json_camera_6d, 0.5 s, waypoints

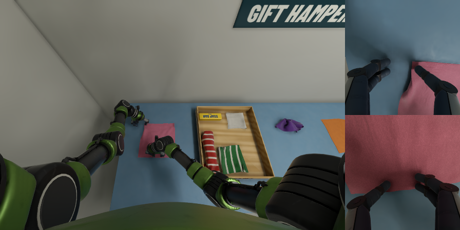R -109 261 970, 1 49 87, 100 1 -2, 50, tips 0 -34 145, 12 33 146, -12 33 147. L -234 66 1073, 0 49 87, 100 0 0, 50, tips 0 34 146, 12 -33 147, -12 -33 146. Base. Head 0 60. Camera 989, 0 -49 -87
{"right": {"position": [-0.109, 0.261, 0.970], "rotation": [0.023, -0.871, 0.491, 1.000, 0.015, -0.020], "gripper": 0.050, "thumb": [0.000, -0.034, 0.145], "index": [0.012, 0.033, 0.146], "middle": [-0.012, 0.033, 0.147]}, "left": {"position": [-0.234, 0.066, 1.073], "rotation": [0.000, -0.869, 0.494, 1.000, -0.001, -0.001], "gripper": 0.050, "thumb": [0.000, 0.034, 0.146], "index": [0.012, -0.033, 0.147], "middle": [-0.012, -0.033, 0.146]}, "base": [0.000, 0.000, 0.000], "head": [-0.001, 1.052]}

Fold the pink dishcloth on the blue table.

{"right": {"position": [-0.108, 0.263, 0.972], "rotation": [0.023, -0.870, 0.492, 1.000, 0.011, -0.027], "gripper": 0.053, "thumb": [0.000, -0.037, 0.146], "index": [0.012, 0.033, 0.147], "middle": [-0.012, 0.034, 0.147]}, "left": {"position": [-0.233, 0.051, 1.048], "rotation": [0.000, -0.869, 0.495, 1.000, 0.000, 0.001], "gripper": 0.050, "thumb": [0.000, 0.034, 0.145], "index": [0.012, -0.033, 0.147], "middle": [-0.012, -0.033, 0.146]}, "base": [0.000, 0.000, 0.000], "head": [-0.002, 1.051]}
